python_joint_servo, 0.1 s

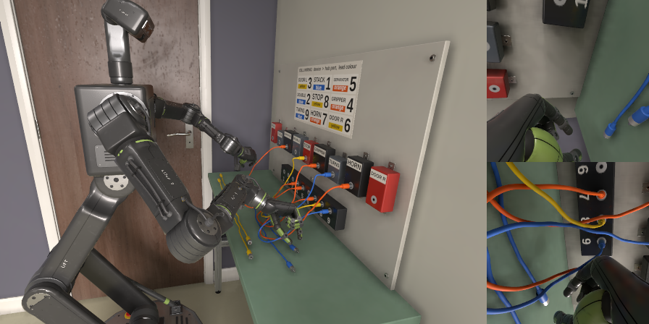R joints 35 37 -63 109 -13 -88 32, 504 -239 47, 24 -66 -71, 96 26 9, 11, tips 15 28 125, 15 65 125, 7 43 74, -10 40 66, -22 39 60. L joints 73 54 -102 107 13 -86 58, 513 374 87, 6 71 -70, -100 0 -9, 12, tips 15 -28 124, 15 -65 126, 6 -44 74, -10 -40 66, -21 -39 60. Torso joints 446. Base. Camera 176 -890 497, 23 93 -29, 97 -24 2
right.servo_j([0.602, 0.644, -1.105, 1.894, -0.220, -1.528, 0.561])
right.gripper.move(0.011)
right.move_thumb(0.015, 0.028, 0.125)
right.move_index(0.015, 0.065, 0.125)
right.move_middle(0.007, 0.043, 0.074)
right.move_ring(-0.010, 0.040, 0.066)
right.move_little(-0.022, 0.039, 0.060)
left.servo_j([1.272, 0.939, -1.786, 1.863, 0.224, -1.508, 1.014])
left.gripper.move(0.012)
left.move_thumb(0.015, -0.028, 0.124)
left.move_index(0.015, -0.065, 0.126)
left.move_middle(0.006, -0.044, 0.074)
left.move_ring(-0.010, -0.040, 0.066)
left.move_little(-0.021, -0.039, 0.060)
torso.move(0.446)
base.move(0.000, 0.000, 0.000)

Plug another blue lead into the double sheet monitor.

right.servo_j([0.605, 0.621, -1.110, 1.879, -0.229, -1.535, 0.560])
right.move_index(0.015, 0.066, 0.125)
right.move_middle(0.006, 0.043, 0.074)
right.move_ring(-0.010, 0.041, 0.065)
right.move_little(-0.021, 0.039, 0.059)
left.servo_j([1.206, 0.897, -1.793, 1.758, 0.174, -1.437, 1.053])
left.gripper.move(0.011)
left.move_thumb(0.016, -0.029, 0.125)
left.move_index(0.016, -0.066, 0.126)
left.move_ring(-0.010, -0.040, 0.065)
